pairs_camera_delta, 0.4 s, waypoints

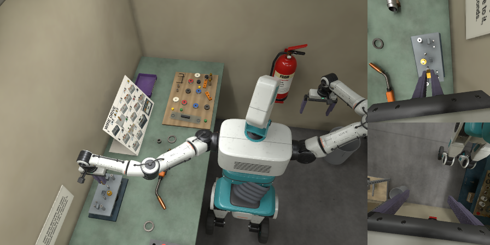R 735 -59 1668, 7 57 82, -98 -10 16, 128. L -431 310 1569, 8 57 82, -98 -9 16, 13. Base. Camera 1600, -7 -57 -82

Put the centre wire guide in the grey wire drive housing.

R: position x=+0 y=+0 z=+0 rotation rx=+0.0 ry=+0.1 rz=+0.0 | L: position x=-18 y=+52 z=+30 rotation rx=-0.6 ry=-0.3 rz=+0.9 grip=-12 | base forward=+0 left=+0 turn_left=+0.0
